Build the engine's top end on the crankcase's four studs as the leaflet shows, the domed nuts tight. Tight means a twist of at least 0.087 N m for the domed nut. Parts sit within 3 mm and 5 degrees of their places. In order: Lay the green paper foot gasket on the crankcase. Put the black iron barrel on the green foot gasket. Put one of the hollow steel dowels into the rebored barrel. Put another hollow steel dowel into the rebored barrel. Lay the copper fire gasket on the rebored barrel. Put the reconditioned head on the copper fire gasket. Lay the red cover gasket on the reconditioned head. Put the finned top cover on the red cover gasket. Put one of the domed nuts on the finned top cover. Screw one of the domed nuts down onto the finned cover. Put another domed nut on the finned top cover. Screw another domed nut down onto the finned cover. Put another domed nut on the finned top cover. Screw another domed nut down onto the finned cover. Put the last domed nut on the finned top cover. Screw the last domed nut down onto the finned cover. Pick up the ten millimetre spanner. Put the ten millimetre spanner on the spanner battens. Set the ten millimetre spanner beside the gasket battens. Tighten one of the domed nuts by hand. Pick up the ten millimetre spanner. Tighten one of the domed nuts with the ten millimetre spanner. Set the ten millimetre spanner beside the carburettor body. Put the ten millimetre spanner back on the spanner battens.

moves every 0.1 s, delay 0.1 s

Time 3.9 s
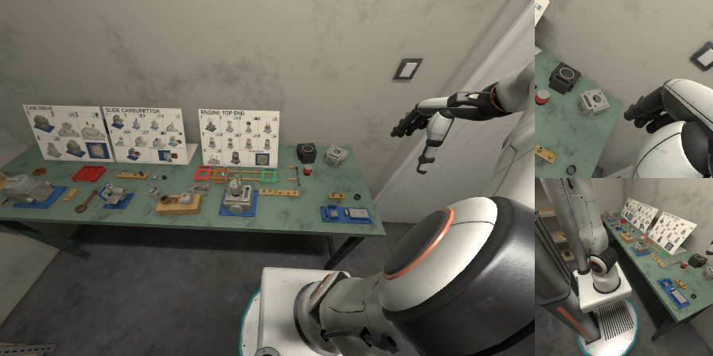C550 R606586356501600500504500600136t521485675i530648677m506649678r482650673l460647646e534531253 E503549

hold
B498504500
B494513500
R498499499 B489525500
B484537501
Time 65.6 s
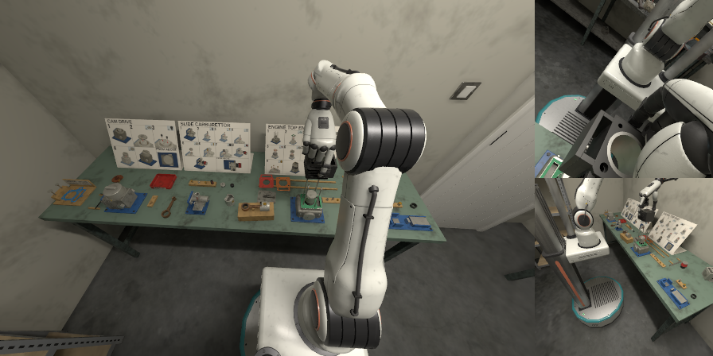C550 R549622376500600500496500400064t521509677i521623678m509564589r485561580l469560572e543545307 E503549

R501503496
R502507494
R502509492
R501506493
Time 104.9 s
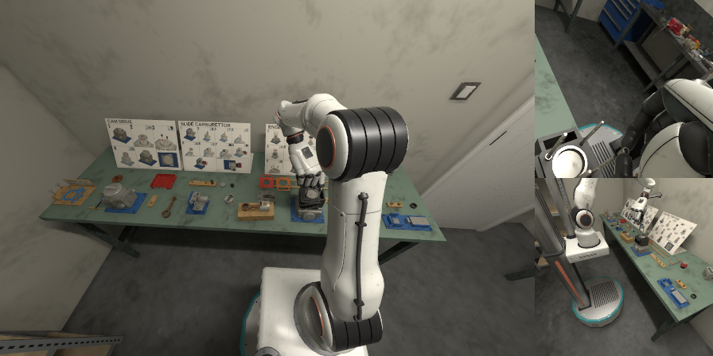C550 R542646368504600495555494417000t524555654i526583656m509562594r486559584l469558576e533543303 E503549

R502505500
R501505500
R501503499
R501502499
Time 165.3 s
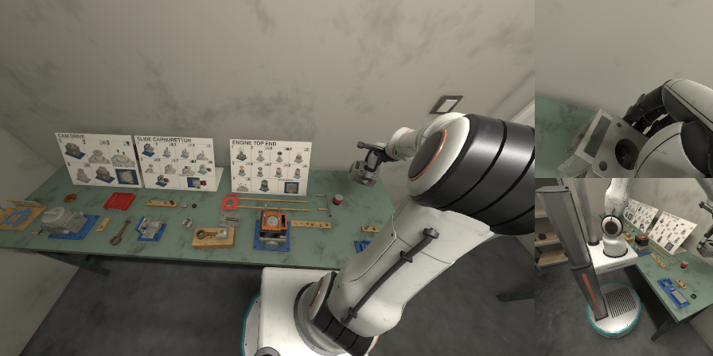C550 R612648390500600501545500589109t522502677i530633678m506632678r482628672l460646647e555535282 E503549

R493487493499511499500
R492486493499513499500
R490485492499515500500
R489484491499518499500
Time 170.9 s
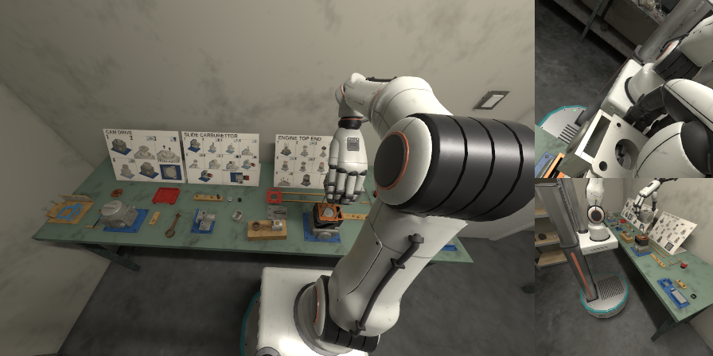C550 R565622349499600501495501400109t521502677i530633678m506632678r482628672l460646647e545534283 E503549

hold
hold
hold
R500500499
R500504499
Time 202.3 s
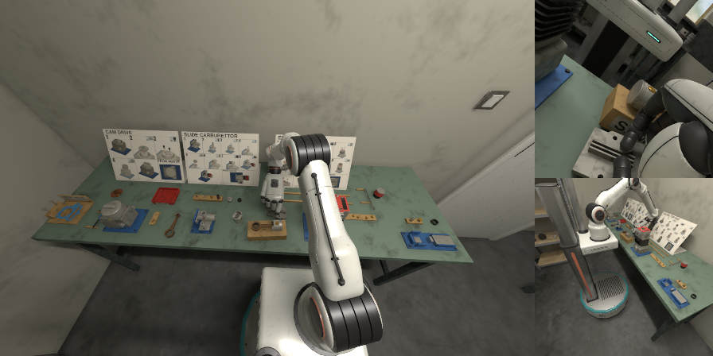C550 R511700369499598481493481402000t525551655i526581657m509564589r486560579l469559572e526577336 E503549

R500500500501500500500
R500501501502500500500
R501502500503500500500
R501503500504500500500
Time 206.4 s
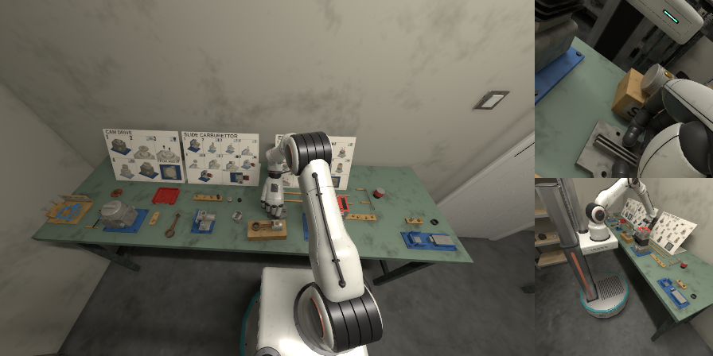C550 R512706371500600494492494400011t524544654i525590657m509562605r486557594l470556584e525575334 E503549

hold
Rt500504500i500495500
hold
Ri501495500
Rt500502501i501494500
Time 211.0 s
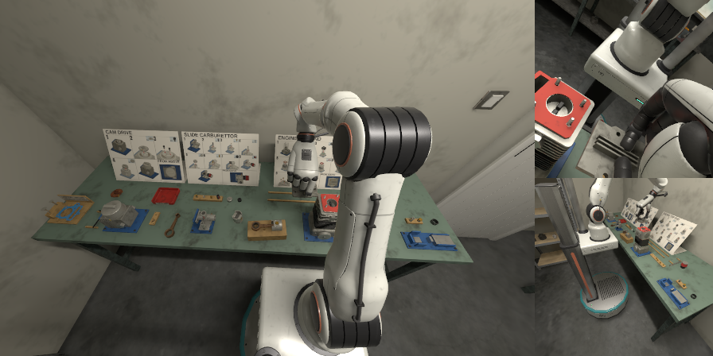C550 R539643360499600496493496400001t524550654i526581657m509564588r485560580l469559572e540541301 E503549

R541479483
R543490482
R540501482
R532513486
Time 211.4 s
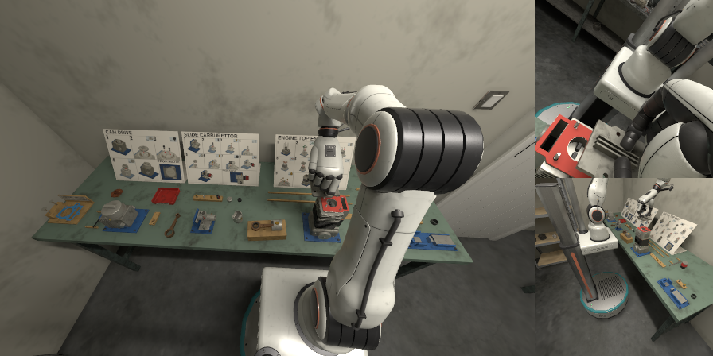C550 R555634353499600496493496400001t524550654i526581657m509564588r485560580l469559572e544537293 E503549

R522519490
R513519494
R508513496500500499500
R504506497
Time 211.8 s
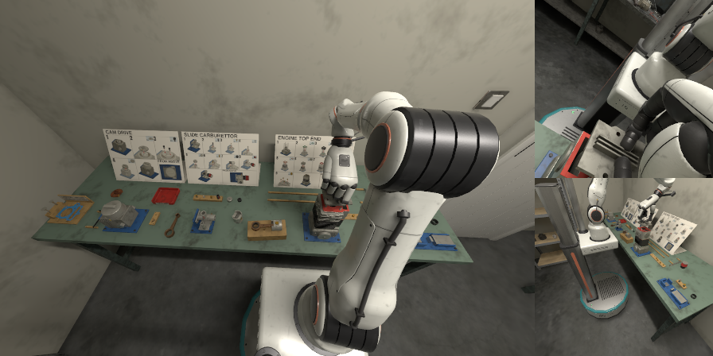C550 R566641349500600495493495400001t524550654i526581657m509564588r485560580l469559572e547537293 E503549

hold
hold
R500503500
R500507500500501500500
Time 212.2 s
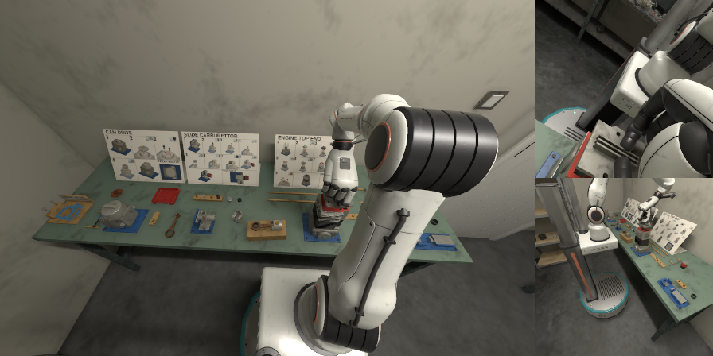C550 R567643349501600495493495400001t524550654i526581657m509564588r485560580l469559572e547537293 E503549

R500508500
R500505499
R500503499
R500502499
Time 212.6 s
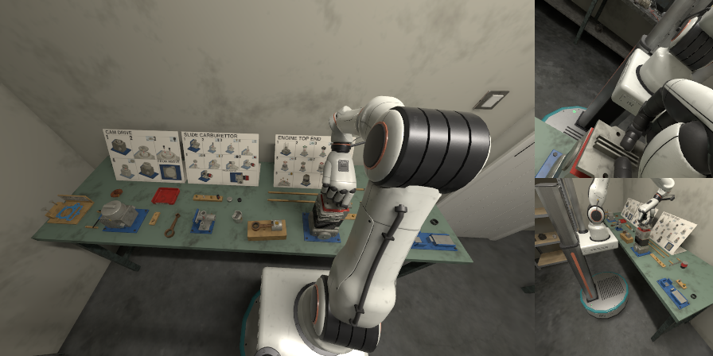C550 R567646349501600495492495400001t524550654i526581657m509564588r485560580l469559572e548538295 E503549

R500502499
R500502499
hold
hold
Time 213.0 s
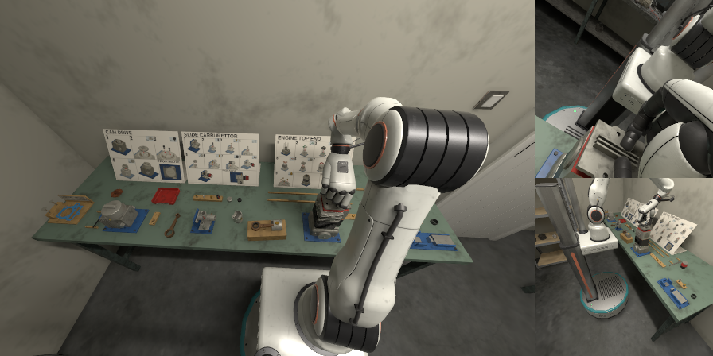C550 R567648349501600495492495400001t524550654i526581657m509564588r485560580l469559572e548538295 E503549

hold
hold
R500502499t503514493r500501499
R500504499
R501506499
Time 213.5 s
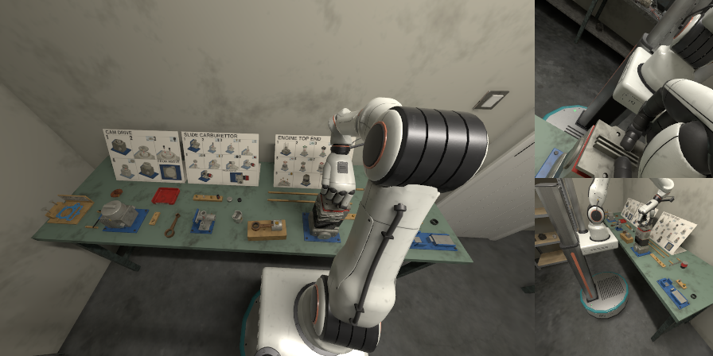C550 R567648349500600495492495400001t524550654i526581657m509564588r485560580l469559572e548538296 E503549

R500505499
R500503499
hold
hold
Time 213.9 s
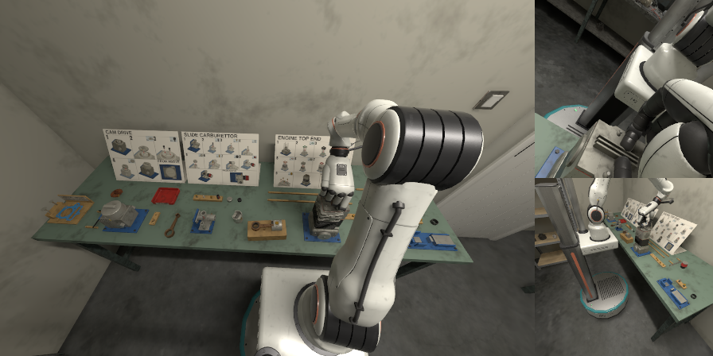C550 R567651349500600495492495400001t524550654i526581657m509564588r486561579l469559572e548539297 E503549

Rt501507497i501493497
Rt500501500i500499500
Rt500499500i500501500
Rt500498500i500502500
Rt500498500i500502500
Rt500497500i499503500
Rt501493501i499508500m500498506r500500504l501498504
Rt501493500i499508499m500497510r500498505l500498504
Rm500498512r500497510l501497509
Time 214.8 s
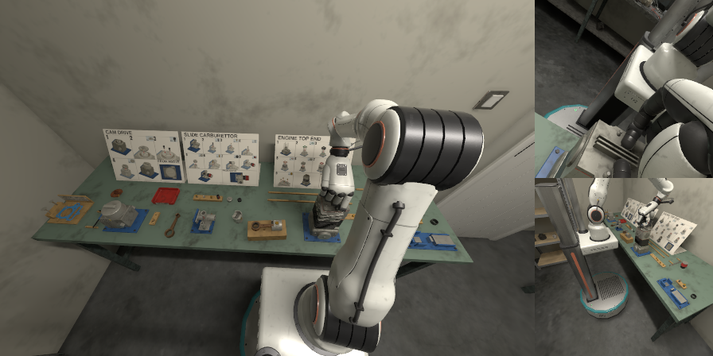C550 R567651349500600495492495400008t524546654i525586657m509563590r486561580l469559573e548539296 E503549

Rt500496500i500501500m500500509
Ri500499501m500501507r500500505l501500505
Rm500500503r500500503l501500502
Rt500500501m500500503r500500503l500500503
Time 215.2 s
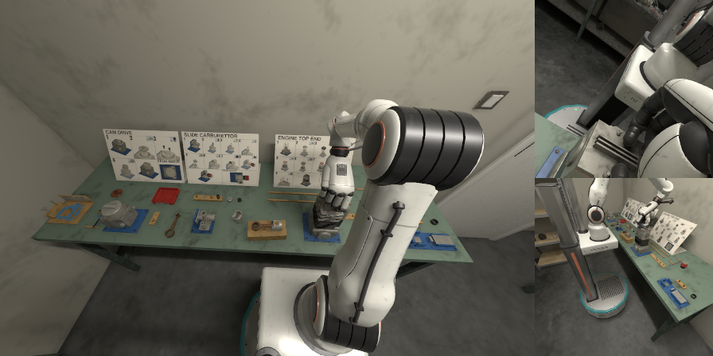C550 R567651349501600495492495400015t524540654i525591657m509562603r486558590l469556582e548539296 E503549

Rt500503501r500499504
R500496499t500503500i500497499m500501501r500499502l500500501
R500490499t500504499i500496498m500500496r500500497l501501497
R501482499t500504499
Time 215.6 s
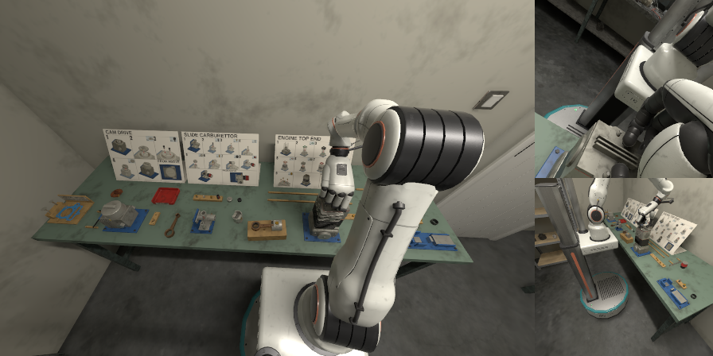C550 R567650349500600495492495400013t524542655i525590657m509561605r486557594l469556584e548539296 E503549

R501477499t500501500i500501500m500500501r500500501l501499501
R500477499l500500502
R500481499l500500502
R500487499l500500501
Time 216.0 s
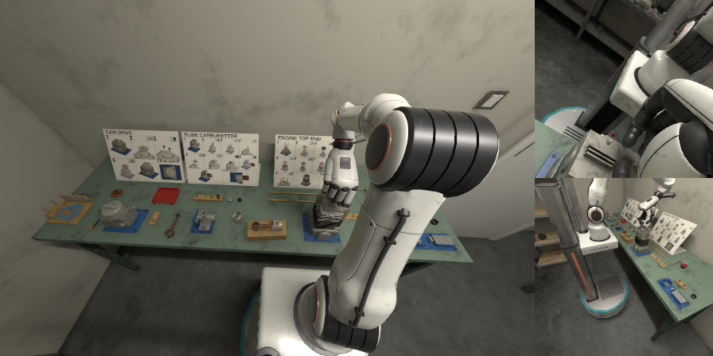C550 R567641349500600496492496400010t524544654i525589656m509561604r486557593l470556584e547537293 E503549

hold
hold
hold
hold
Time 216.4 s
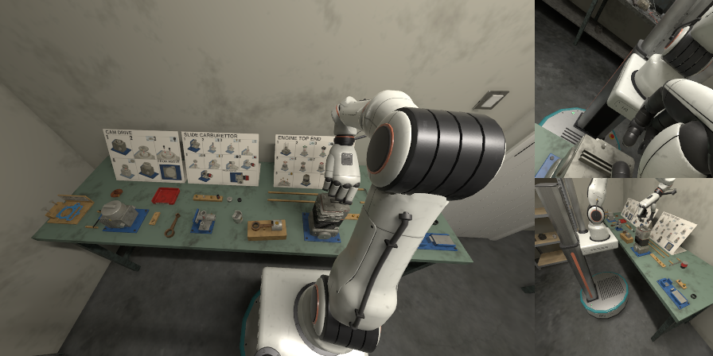C550 R567638349500600496492496400011t524544654i525590656m509562605r486557594l470556584e547537291 E503549

R499495502502496506500t500501500i500499500
R497490505504491514500t500504499i500497499m500500498r500500498l501500499
R496487508506485521500t500501500i500499500m499500500r500500499l501500500
R494488511508480526500t500503499i500497499m500500499r500500498l500500499
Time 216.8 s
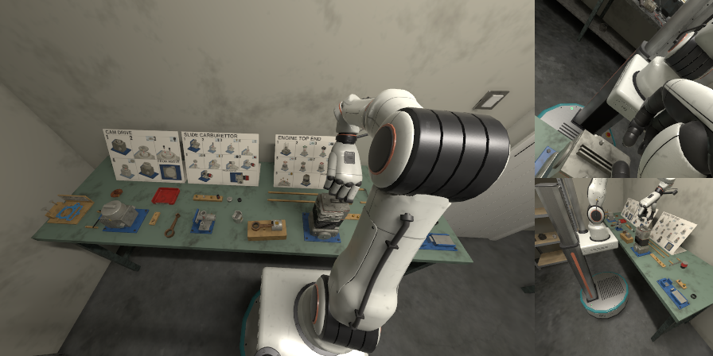C550 R566636350491600498499498400009t524545654i525589656m509562605r486557594l470556584e548536291 E503549

R493491512511477530500t500500501i500500501m500500502r500500501l500500501
R492494514515474532500t500501500i500498500m500500501r500500501l501500500
R493496514518473531500t501503499i501496499m500500497r500501497l501501497
R494496514521473531500t500499500i500499500m500501501r500500501l500500501
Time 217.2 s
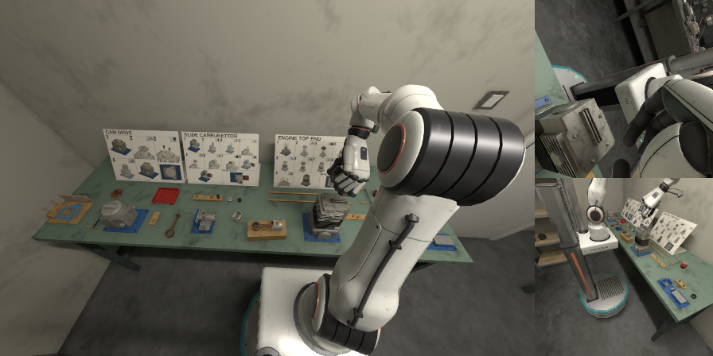C550 R560632356449586502529519406007t524547654i525588657m509561605r486557593l470556584e550536290 E503549

R497495513524474529500i500501500r500500501l500500501
R500495513527474527500
R503496512529474524500
R506498511531474522500
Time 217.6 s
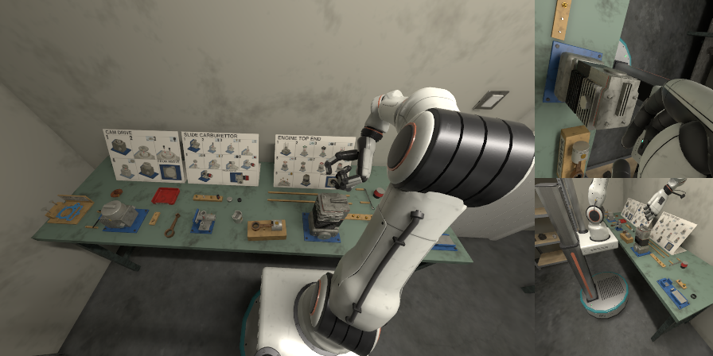C550 R557628362417556497544563436008t524546654i525587656m509562605r486557594l470556584e555537291 E503549

R510500509533475518500
R513502508536476515500
R517506506537476512500
R522511505538476508500
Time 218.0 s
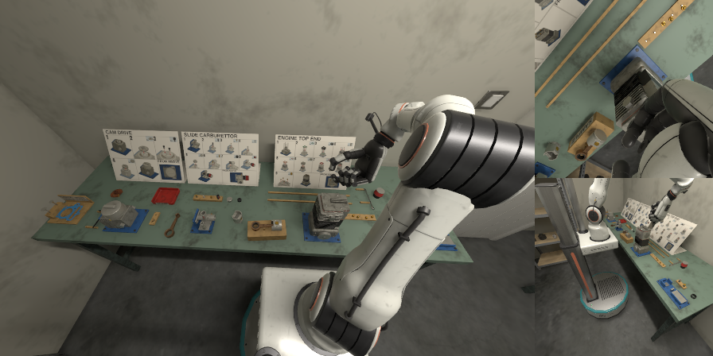C550 R560627366407533481535593492008t524546654i525588656m509562606r486557594l470556584e560539291 E503549

R526516504538478504500
R529520503539480500500
R533526502538481496500
R536529501536482492500
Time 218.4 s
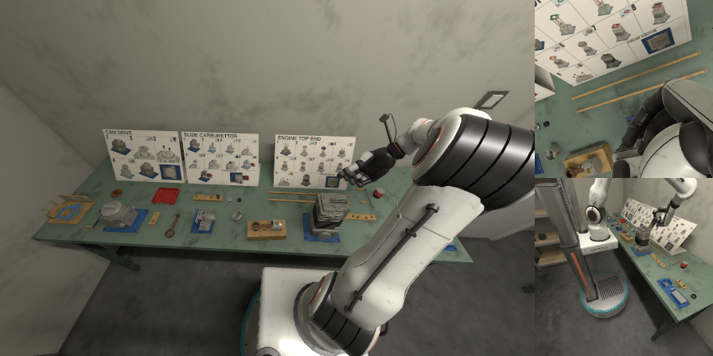C550 R571634368414539467517582554008t524546654i525588656m509562606r486557594l470556584e566541292 E503549

R537533500533483489500
R538535499531485487500
R537535498527487485500
R537535497524488483500
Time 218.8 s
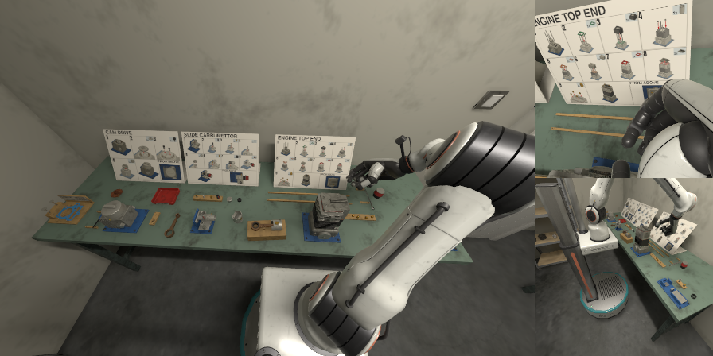C550 R589650369430565471504544590008t524546654i525588656m509562606r486557594l470556584e574544292 E503549

R537536497521489482500
R538536496519490482500
R538536494516490482500
R538537492515490481500
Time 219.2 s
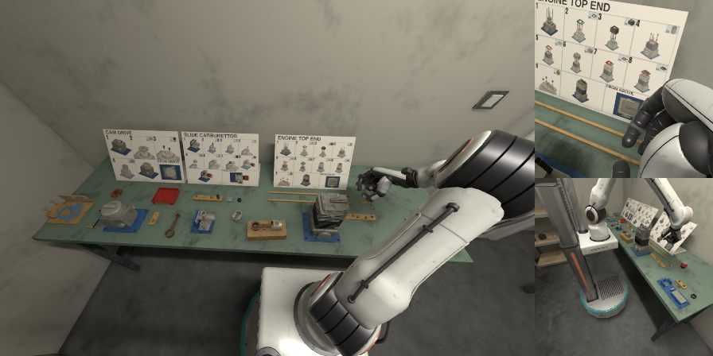C550 R606666369452587485493513599008t524546654i525588656m509562606r486557594l470556584e581547292 E503549

R537538492513491481500
R536539490511492481500
R533540490509493482500
R529539490507494484500
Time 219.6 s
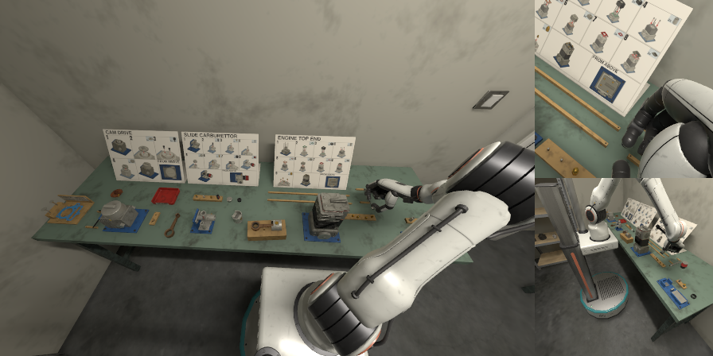C550 R625683367478598499479497598008t524546654i525588656m509562606r486557594l470556584e589553293 E503549

R522532492504495487500
R515523494503497490500
R507511497502499494500
hold
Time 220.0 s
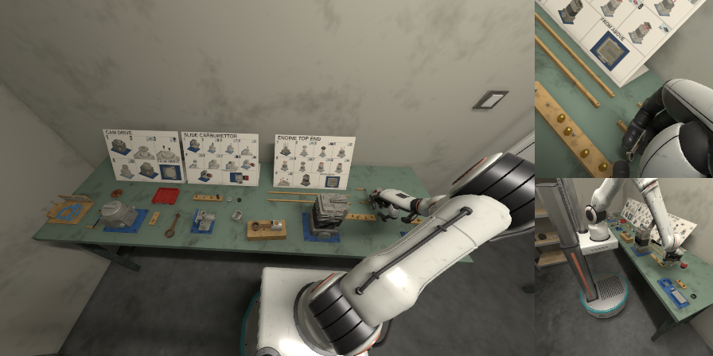C550 R636697365496600506471494595008t524546654i525588656m509562606r486557594l470556584e595559294 E503549

hold
hold
hold
hold
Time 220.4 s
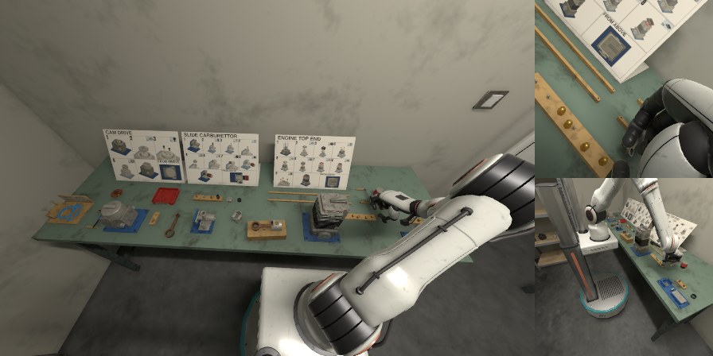C550 R637698365498600506471494595008t524546654i525588656m509562606r486557594l470556584e596559294 E503549

R498499499
R497499499
hold
hold
hold
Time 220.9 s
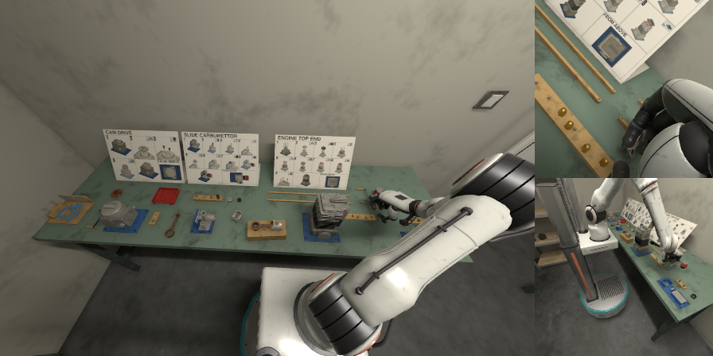C550 R636698365498600506471494595008t524546654i525588656m509562606r486557594l470556584e595558294 E503549

R495506498500503500500
R492513496500505500500
R492514496500504500500
R496512498
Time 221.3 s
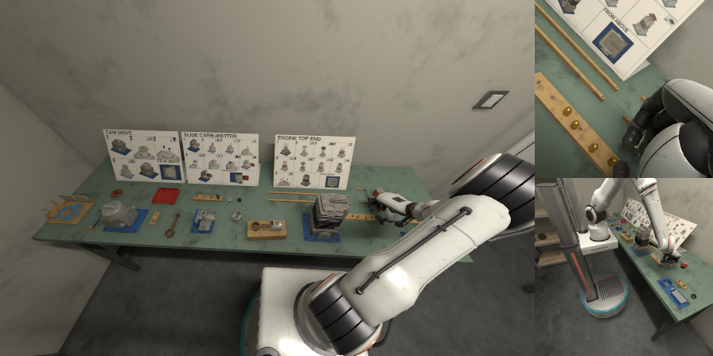C550 R634702364498600506475494597008t524546654i525588656m509562606r486557594l470556584e595559294 E503549

R499510499
R500509500
R499505499
hold
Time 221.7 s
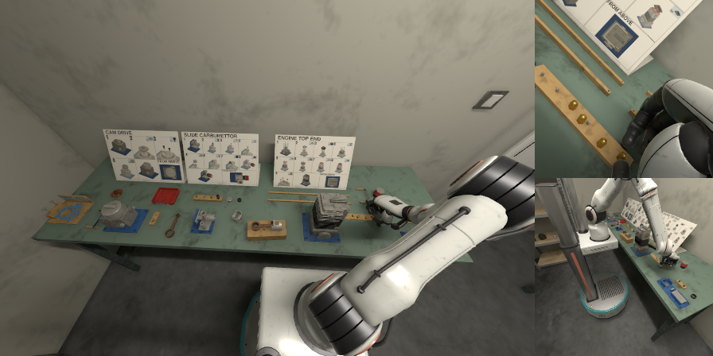C550 R634706364498600506476494597008t524546654i525588656m509562606r486557594l470556584e597561295 E503549

hold
Rt500500501
Rt500503501i500498500
R500500499t500505500i500495500
Rt500505500
R500500499i500495500
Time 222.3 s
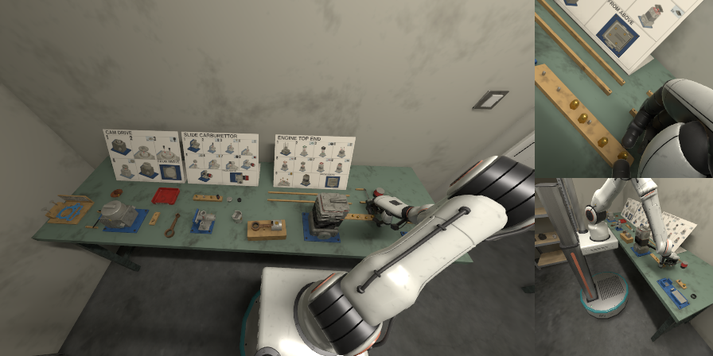C550 R634706363498600506476494597006t524547655i525586656m509562606r486557594l470556584e597561295 E503549

Ri501495500
Rt500502500
Rt500503500i501495500
Rt500499500i500499500
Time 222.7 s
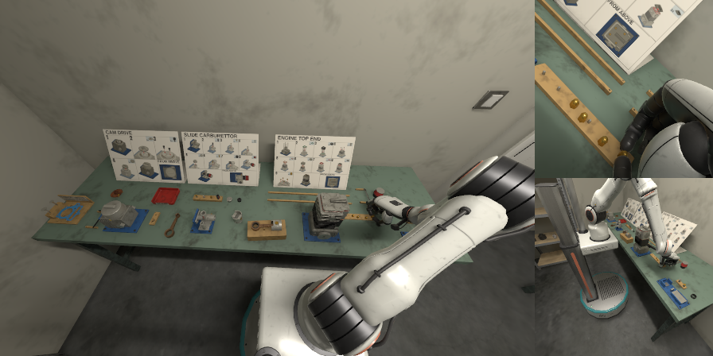C550 R634706363498600506476494597000t524551654i526581657m509562606r486557594l470556584e597561295 E503549

Rt500501499i500498499m500500498r500500498l500500499
Rt500502498i500498498m500499495r500500496l500500496
R500495500t500504499i500496499r500500496l501500496
R499489500m500500495r500500496l501501496
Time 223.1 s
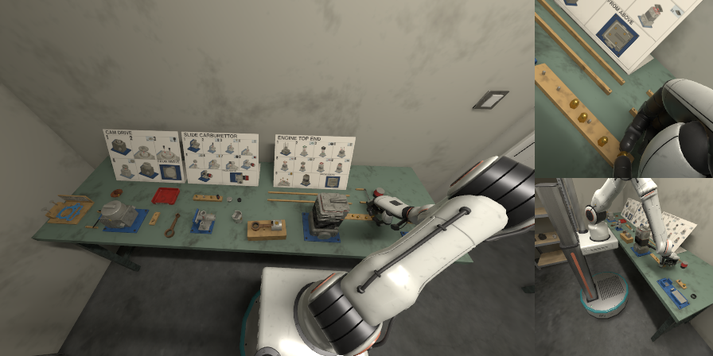C550 R634706363498600506476494597000t524551654i526579656m509562604r486557592l470556583e597561295 E503549

R499479499m500500495r500500496l501501496
R497471499500499500500t501504499i501496498r500500496
R492460500500495500500m500500496r500501496l500501497
R483453499500491500500m500500496r500501496l500501497
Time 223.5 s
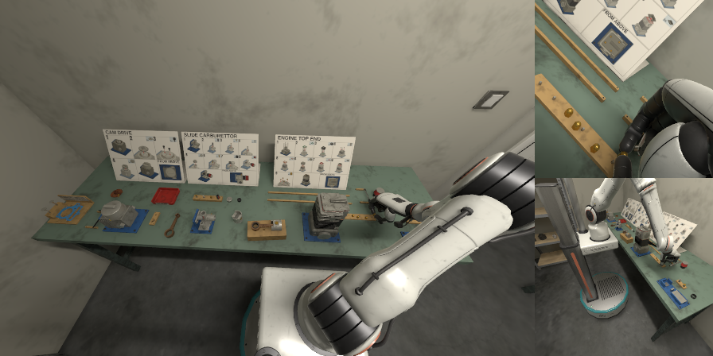C550 R634698363499600506476494597000t524552654i526578657m509562597r486557587l470557578e594556293 E503549

R476450498499486500500
R471451498499483501500m500501497r499501497l500501498
R467453498499481502500
R464454497499479502500m500501498r499502499
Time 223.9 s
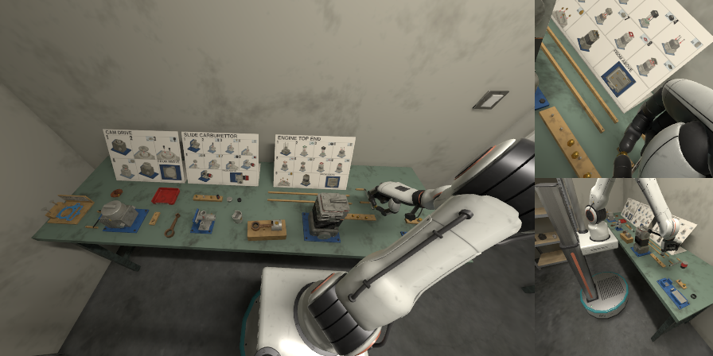C550 R625678362499600506458494590000t525552654i526578657m509562593r486558583l470558575e582546287 E503549

R462456497499477502500
R460458497499476502500
R458461498499476502500
R455464497499474502500
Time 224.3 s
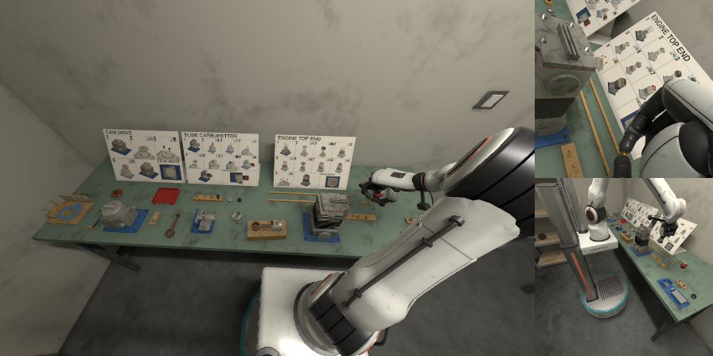C550 R609659361498600506431494572000t525552654i526578657m509563591r486560582l469559574e571539283 E503549

R452468497498472502500
R450473497498471502500
R449481497498470502500
R450489497499471502500
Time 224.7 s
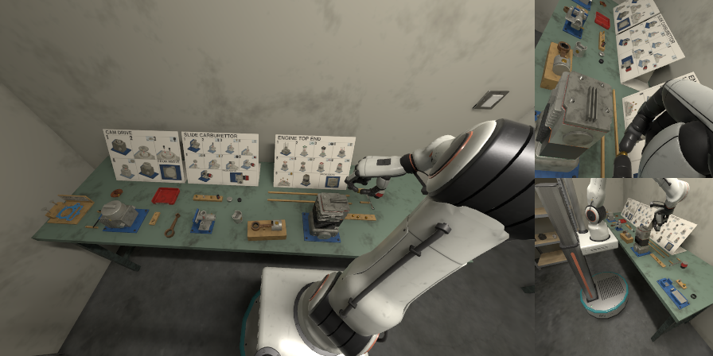C550 R589645359496600504408495539000t525552654i526578657m509563591r486560582l469559574e562536282 E503549

R461501498498477502500
R474509498498485502500
R488509499499493503500
R496503499
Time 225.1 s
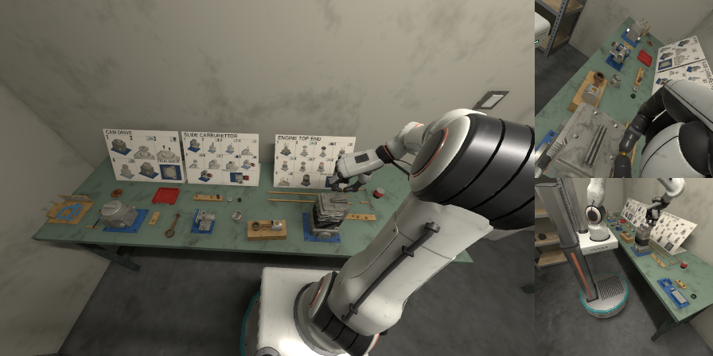C550 R572645358496600501400496506000t525552654i526578657m509563591r486560582l469559574e558536284 E503549

hold
hold
R499504500
R499508500
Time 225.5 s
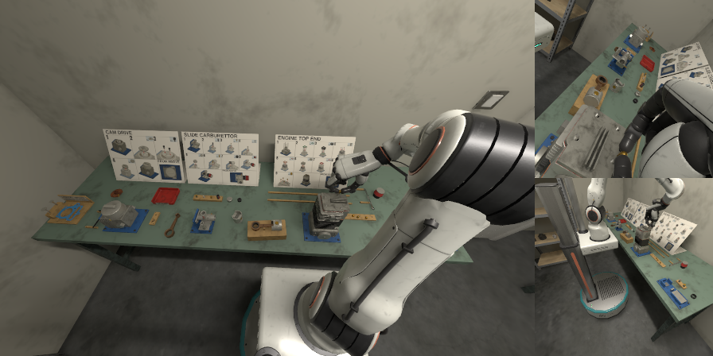C550 R571646358494600500400494504000t525552654i526578657m509563591r486560582l469559574e558536285 E503549

R499507499
R500504499
R500503499
R500503499
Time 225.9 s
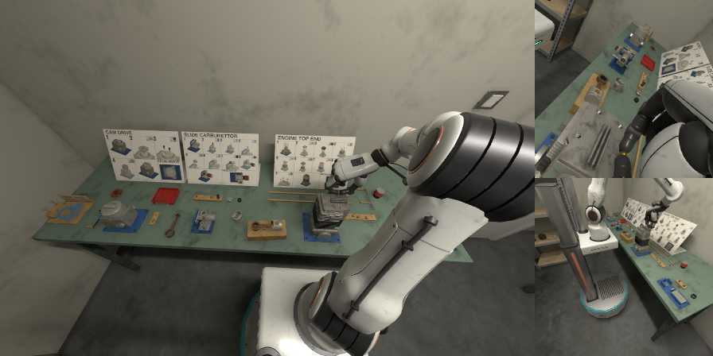C550 R571648358493600500400493504000t525552654i526578657m509563591r486560582l469559574e559537287 E503549

R500503499
R500503499
hold
hold
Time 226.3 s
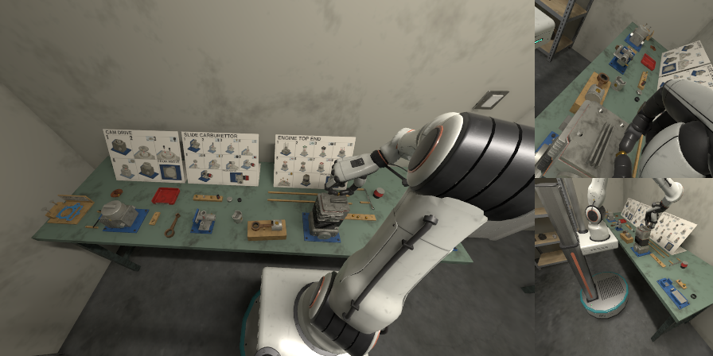C550 R571649358494600500400494504000t525553654i526578656m509563591r486560582l469559574e559537287 E503549

R499501499499514493500t500504499i500495499m500500501
R499500498497529486500t501507497i501492496
R499499498496533484500t501510496i502490495m500501500r500501499
R500499499495532486500m500501498r500501498l500500499
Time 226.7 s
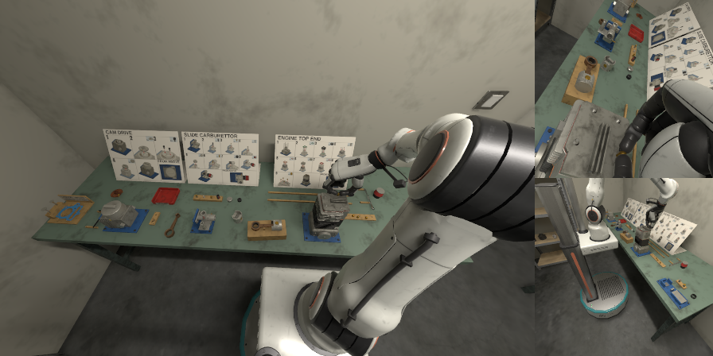C550 R572649358506600497405507531000t524553654i526578656m510563592r486560582l469559574e555534280 E503549

R500499499495533489500l500501498
R501500498497538493500r500501498
R502500498499541497500
R502500497501540498500
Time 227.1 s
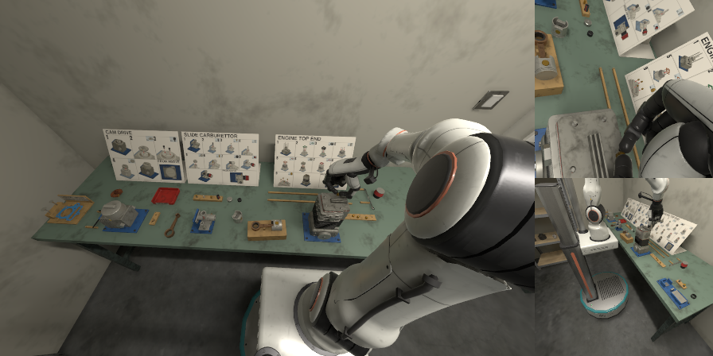C550 R572649358513598483436522573000t524553654i527578657m510564590r486561580l469560572e546531269 E503549

R501500497501536498500
R501500497501534499500
R501500497501532499500
R500500497500529499500
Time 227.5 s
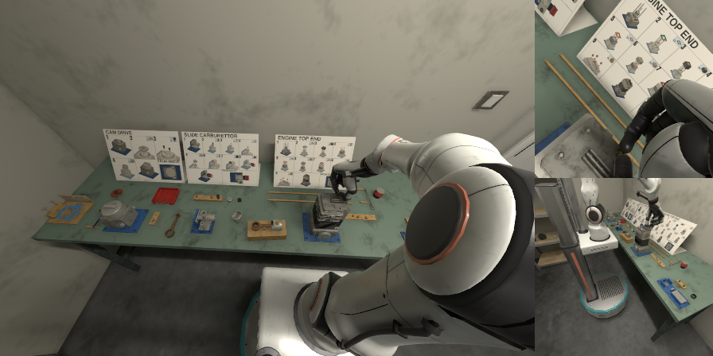C550 R573649357502598478483522596000t524553654i527578657m510564590r486561580l469560572e541530260 E503549

R500500497500528499500
R500500497500527499500
R500500497500526498500
R499500497500525498500
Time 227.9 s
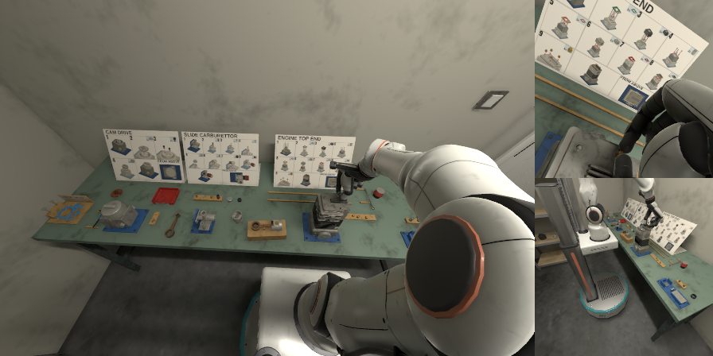C550 R573649356494598479524522595000t524554654i527579657m510564590r486561580l469560572e538530254 E503549

R499500497499525499500
R499501497499526500500
R499501497499527499500
R499500497499528499500
